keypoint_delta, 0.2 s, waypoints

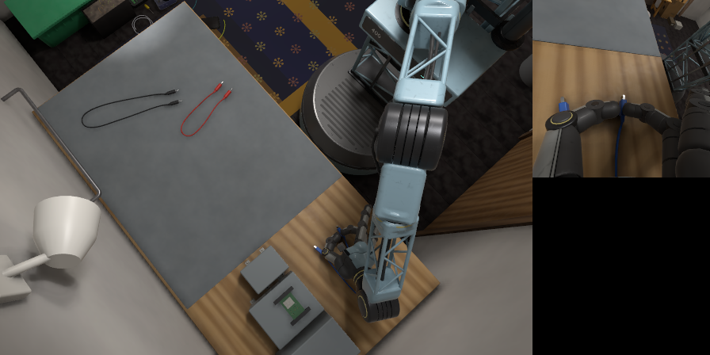R 233 1187 60, -18 72 67, 82 -26 51, 3, tips 0 -14 158, 30 116 165, 0 12 159, -30 125 157. Camera 1207, 0 98 20, 100 0 0

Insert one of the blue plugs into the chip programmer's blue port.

R505501503495501497503499501t500500500i500505495m500501502r500500500
